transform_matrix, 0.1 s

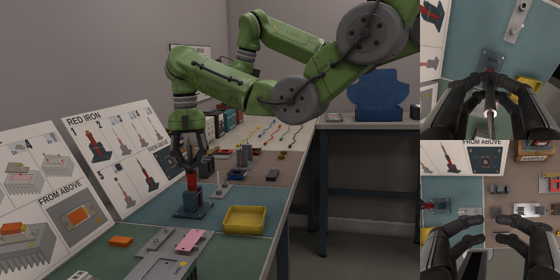R 513 -198 237, 30 0 -95, 0 -100 0, 17, tips 18 -17 131, 18 16 130, -18 16 130, -18 -16 130. L 561 55 127, -1 0 -100, -96 -28 1, 0, tips 19 6 145, 18 -7 146, -18 -6 146, -18 6 146. Base. Camera 211 882 382, 33 -92 -21, -95 -32 -6
right matrix: 0.955 -0.004 0.297 0.513 -0.004 -1.000 -0.001 -0.198 0.297 0.000 -0.955 0.237; gripper: 0.017; thumb: 0.018 -0.017 0.131; index: 0.018 0.016 0.130; middle: -0.018 0.016 0.130; ring: -0.018 -0.016 0.130
left matrix: 0.284 -0.959 -0.006 0.561 -0.959 -0.284 0.000 0.055 -0.002 0.005 -1.000 0.127; gripper: 0.000; thumb: 0.019 0.006 0.145; index: 0.018 -0.007 0.146; middle: -0.018 -0.006 0.146; ring: -0.018 0.006 0.146
base: 0.000 0.000 0.000

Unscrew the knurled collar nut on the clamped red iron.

right matrix: 0.955 -0.004 0.297 0.513 -0.004 -1.000 -0.002 -0.198 0.297 0.000 -0.955 0.237; index: 0.018 0.017 0.131; middle: -0.018 0.017 0.131; ring: -0.018 -0.017 0.131
left matrix: 0.133 -0.991 0.002 0.561 -0.991 -0.133 0.000 0.055 0.000 -0.002 -1.000 0.127; gripper: 0.004; thumb: 0.018 0.013 0.146; index: 0.018 -0.013 0.146; middle: -0.018 -0.012 0.146; ring: -0.018 0.012 0.146
